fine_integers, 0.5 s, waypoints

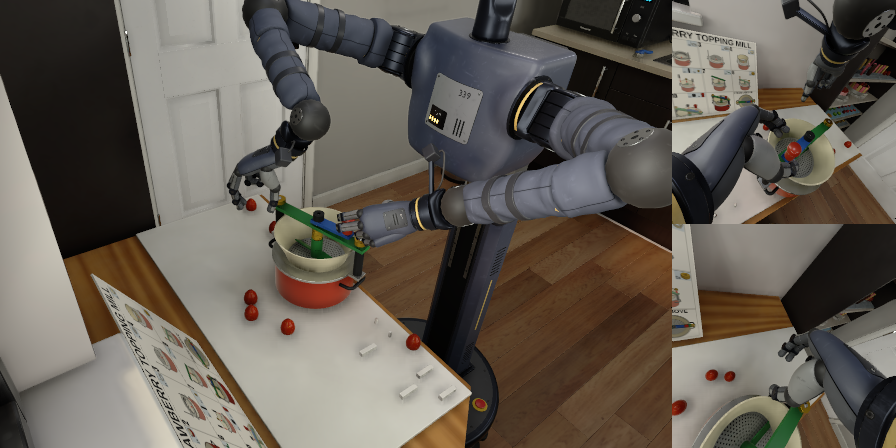R 521 -123 243, 0 0 -100, 65 -76 0, 47, tips 15 16 124, 24 78 126, 7 78 125, -10 40 66, -21 39 59. L 378 28 247, -12 -79 -60, -99 15 1, 47, tips 15 -16 124, 24 -78 126, 7 -78 126, -10 -41 62, -22 -40 57. Camera 925 634 827, -51 -62 -59, -80 59 6
52090,-12331,24313,-29444,-10898,50,4671,1479,1599,12419,2409,7770,12562,675,7771,12490,-1006,4005,6593,-2147,3856,5908,37787,2800,24748,15235,-17670,7503,4727,1497,-1572,12442,2368,-7800,12571,685,-7798,12554,-975,-4101,6160,-2164,-3954,5691

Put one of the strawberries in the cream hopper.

49211,-18633,23516,-27226,-15669,-46,4654,1492,1609,12419,2406,7782,12562,672,7777,12487,-1011,3995,6594,-2163,3916,5931,41929,1529,25432,14155,-20033,6100,4821,1508,-1552,12444,2366,-7831,12602,681,-7817,12556,-974,-4092,6484,-2164,-3954,5891
